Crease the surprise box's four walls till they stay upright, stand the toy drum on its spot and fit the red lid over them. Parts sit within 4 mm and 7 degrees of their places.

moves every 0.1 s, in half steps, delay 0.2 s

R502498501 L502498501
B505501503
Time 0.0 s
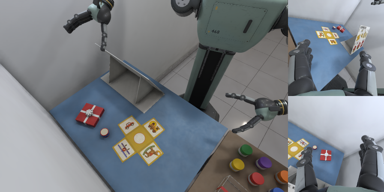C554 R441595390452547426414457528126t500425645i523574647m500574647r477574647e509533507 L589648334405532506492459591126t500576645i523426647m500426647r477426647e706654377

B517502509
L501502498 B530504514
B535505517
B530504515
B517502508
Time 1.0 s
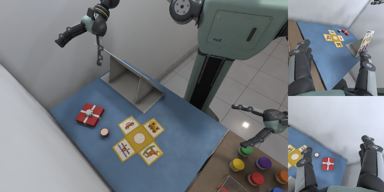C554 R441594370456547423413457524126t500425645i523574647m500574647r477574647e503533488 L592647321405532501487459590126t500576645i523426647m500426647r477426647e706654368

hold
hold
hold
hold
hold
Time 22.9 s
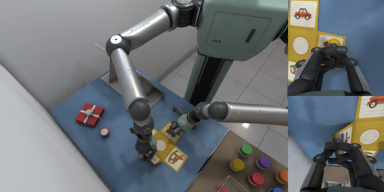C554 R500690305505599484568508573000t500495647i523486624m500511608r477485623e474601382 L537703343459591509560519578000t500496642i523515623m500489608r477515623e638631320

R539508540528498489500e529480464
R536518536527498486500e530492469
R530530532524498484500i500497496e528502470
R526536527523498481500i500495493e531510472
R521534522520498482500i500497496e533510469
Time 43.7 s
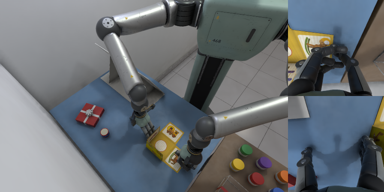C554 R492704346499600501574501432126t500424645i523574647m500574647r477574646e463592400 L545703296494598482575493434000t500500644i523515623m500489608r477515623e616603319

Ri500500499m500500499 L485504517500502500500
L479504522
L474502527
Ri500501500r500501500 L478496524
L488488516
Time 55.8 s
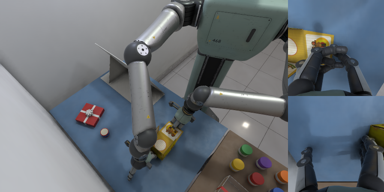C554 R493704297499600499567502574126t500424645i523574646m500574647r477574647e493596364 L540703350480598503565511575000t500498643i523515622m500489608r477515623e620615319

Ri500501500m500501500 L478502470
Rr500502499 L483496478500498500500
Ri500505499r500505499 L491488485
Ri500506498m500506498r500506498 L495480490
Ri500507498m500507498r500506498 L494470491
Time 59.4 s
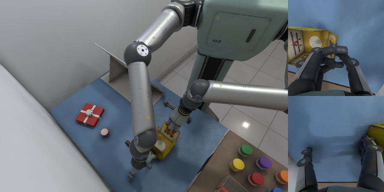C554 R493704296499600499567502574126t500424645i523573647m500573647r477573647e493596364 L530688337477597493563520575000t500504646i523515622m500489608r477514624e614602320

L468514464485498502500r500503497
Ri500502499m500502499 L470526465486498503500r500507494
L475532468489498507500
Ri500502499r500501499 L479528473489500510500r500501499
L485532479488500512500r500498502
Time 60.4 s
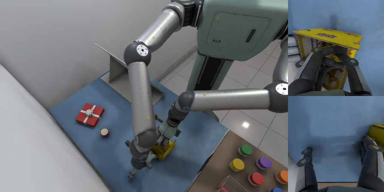C554 R493704296499600499567502574126t500424645i523575646m500574646r477574646e493596364 L517701322470591473559540570000t500499644i523515622m500489608r477516622e606608325

hold
hold
Ri500500501
hold
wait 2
Ri500500499
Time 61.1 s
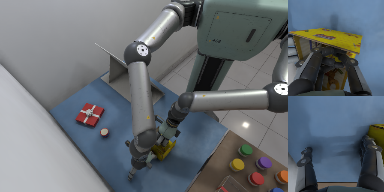C554 R493704297499600499567501574126t500424645i523574647m500574647r477574647e493596364 L517701322470591473559540570000t500498643i523515622m500489608r477516623e606608325

hold
hold
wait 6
L503492502
Rr500502499 L507478507
L513464513503500499500
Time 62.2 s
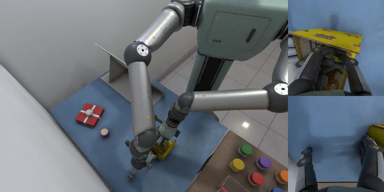C554 R493704297499600499567501574126t500424645i523574646m500574647r477574647e493596364 L517701322470591473559540570000t500498643i523515622m500489608r477516623e606608325

L518458520505500496500
Rr500501500 L521462522507500493500
Rm500499500 L524466526511500490500
Rr500499500 L526472530515502491500e506482494
L528480531517502492500
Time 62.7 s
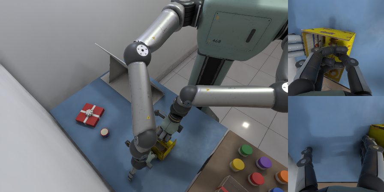C554 R493704297499600499567501574126t500424645i523574646m500575646r477575646e493596364 L521692327473593477561535571000t500500644i523515622m500489608r477516623e608603323

L531484530519502493500
L529492529519502493500
L525476525519500493500
L518442520519502493500e501458494
L512438512513502494500e496440495
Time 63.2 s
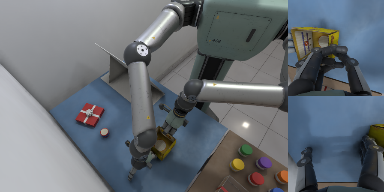C554 R493704297499600499567501574126t500424645i523574646m500574646r477574646e493596364 L528688335480598493564518574000t500500645i523515622m500489608r477516623e611601321

R502498504 L506468506
hold
hold
L503498499
hold
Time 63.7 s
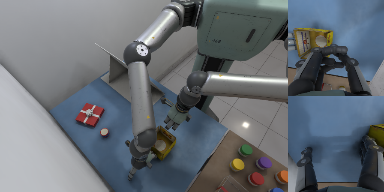C554 R493704297499600499567501574126t500424645i523574646m500574646r477574646e493596364 L530679337484599500565511575000t500500645i523515622m500489608r477516623e611593320

Ri500499501 Li500500501m500500501r500499501
Lt500511504i500491509m500497511r500490509
Lt500535509i500469525m500480531r500465525
Lt500557505i500440528m500454537r500437527
Lt500564497i500429516m500444525r500429516
Lt500548493i500446503m500460509r500448503
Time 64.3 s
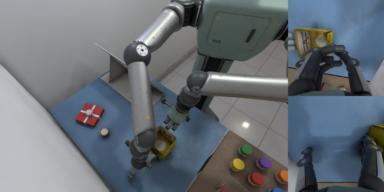C554 R493704297499600499567501574126t500424645i523574647m500574646r477574646e493596364 L530679337484599500565511575020t500517651i523498640m500479630r477497640e611593320

Lt500529492i500469496r500470496
Lt500513495i500481495m500491498r500483495
Ri500499500 Lm500495499
R500494500 L503498502r500494498
R494474491 L506498506
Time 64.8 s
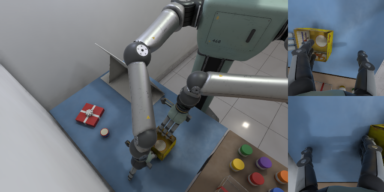C554 R493704297499600499567501574126t500424645i523574647m500574646r477574646e493596364 L530679337484599500565511575126t500574646i523431648m500429647r477430648e611593320

R490452482 L509496508
R505438477 L509488508
R523430477i500501500 L505480503e500476500
R536410472 L502470501e499460502
R538392472 L500464500e499464502
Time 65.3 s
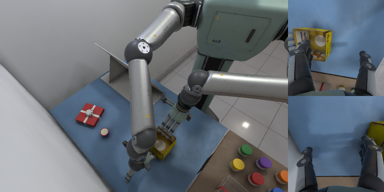C554 R492694292499600499567502574126t500424645i523573647m500574646r477574646e496589362 L531677338484599500565511575126t500576645i523426647m500426647r477426647e612591320

R537380474 L501464498e497462505
R531374477 L500462496e500456504
R525378485 L500464496e500468504
R519372488e557436490 L498464492e501476503
R511372497e559432496 L497466489
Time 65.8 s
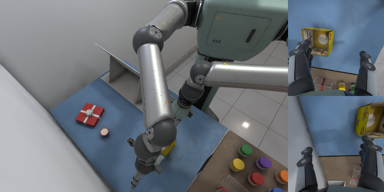C554 R500667285499600499567502574126t500424645i523574647m500574646r477574646e504577359 L531669338484599500565511575126t500576645i523426647m500426647r477426647e612582321

R500376507e548430506 L498466487
R483386525e522428521 L497468482
R464420544 L495474481e499476506
R455500547 L491478476e495466511
R459578541 L489480472
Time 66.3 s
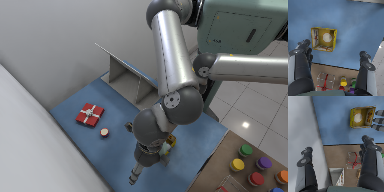C554 R499631285499600498567502574126t500424645i523574647m500574646r477574646e511553364 L529659333484599500565511575126t500576645i523426647m500426647r477426647e612574322

R472616527 L488488469
R484620514 L490492466
R494622510 L495496466
R500614507e475578487 L495500469
R500598507e483576485 L496502476500500500500
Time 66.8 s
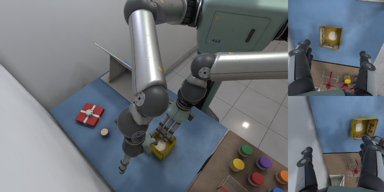C554 R491655293499600499567501574126t500424645i523574647m500574646r477574646e495564368 L526656325484599500565510575126t500576645i523426647m500426647r477426647e611571324

R500572504 L495502485
R501536503 L497502493
L503500499
R505496503
hold
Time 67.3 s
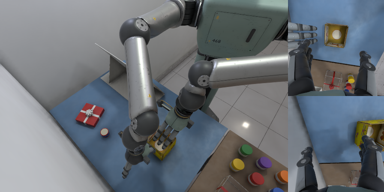C554 R490674294499600499567501574126t500424645i523574647m500574646r477574646e492575366 L524657319484599501565510575126t500576645i523426647m500426647r477426647e609571325

B500499499
B502494492
B504485478
R496500502 B505475462
B506465448
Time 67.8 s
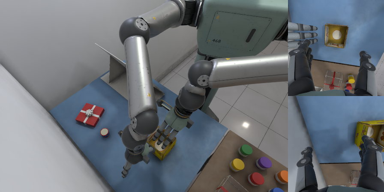C554 R487674296498600499568502573126t500424645i523574647m500574646r477574646e487575370 L521656321483599501566510574126t500576645i523426647m500426647r477426647e603571325

B507458439
B507453432
B507453431
B507456434
B507461441
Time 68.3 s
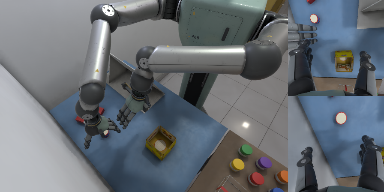C554 R437675330499600499583501556126t500424645i523574647m500574646r477574646e453575404 L476657347485599505581510558126t500576645i523426647m500426647r477426647e555571333

B506468451
B504476463
B502487479
hold
hold
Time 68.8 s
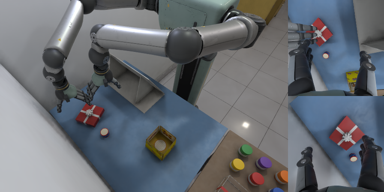C554 R403674367499600499592501540126t500424645i523574647m500574646r477574646e435575432 L445657376486599507590510541126t500576645i523426647m500426647r477426647e524571345

hold
hold
hold
hold
hold
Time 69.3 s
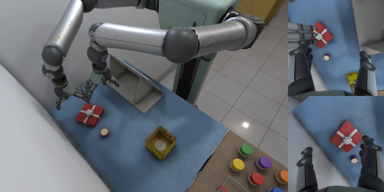C554 R404674367498600499592502539126t500424645i523574647m500574646r477574646e435576432 L445657376486599507591510541126t500576645i523426647m500426647r477426647e524571346

hold
hold
hold
E506501
E527503
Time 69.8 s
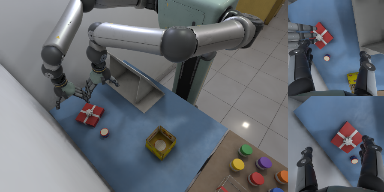C554 R404674367499600499592502539126t500424645i523574647m500574646r477574646e435575432 L445657376486599507591510541126t500576645i523426647m500426647r477426647e524571346

E559506
E592510
E618513
E629514
E625514
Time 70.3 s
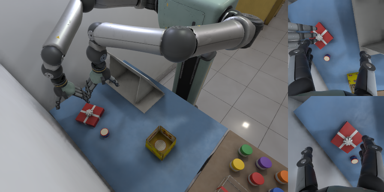C554 R403674367499600499592502539126t500424645i523574647m500574646r477574646e435576432 L445657376486599507591510541126t500576645i523426647m500426647r477426647e524571346

E606512
E573508
hold
hold
hold
